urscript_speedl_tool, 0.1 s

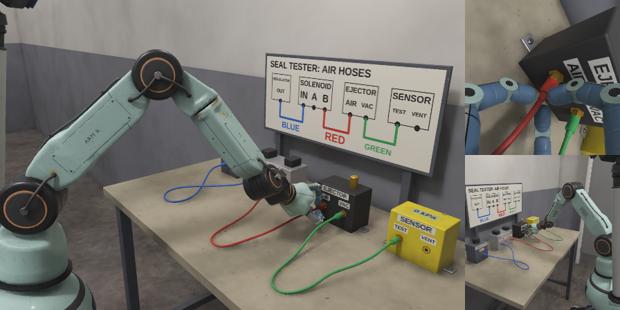R 237 490 969, 66 54 52, 75 -42 -51, 14, tips 0 -16 132, 13 7 131, -13 7 132. Base. Camera 1388, 0 32 95, 100 0 0

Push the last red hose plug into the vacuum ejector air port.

speedl(in_tool([0.000, 0.000, 0.000, 0.00, 0.00, 0.00]), a=5)
rq_move(203)
set_thumb([0.000, 0.000, 0.000])
set_index([0.000, 0.000, 0.000])
set_middle([0.000, 0.000, 0.000])
set_base([0.000, 0.000, 0.00])
